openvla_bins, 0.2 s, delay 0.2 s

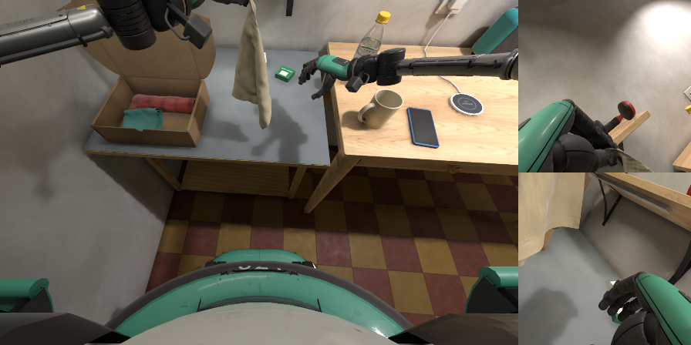R 156 -264 615, -35 25 90, -61 -79 -2, 45, tips 15 17 125, 21 77 126, 4 77 125, -13 76 121, -27 79 109. L -28 -333 369, 48 -26 84, -39 79 47, 0, tips 15 -42 126, 22 -52 126, 6 -47 126, -13 -47 122, -27 -49 110. Base. Head 0 55. Camera 543, 0 -46 -89

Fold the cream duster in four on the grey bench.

124 130 121 117 122 131 132 128 128 128 128 128 128 128 128 128 128 128 128 128 128 128 124 128 125 127 134 143 0 128 128 128 128 128 128 128 128 128 128 128 128 128 128 128 128 128 128 128 128
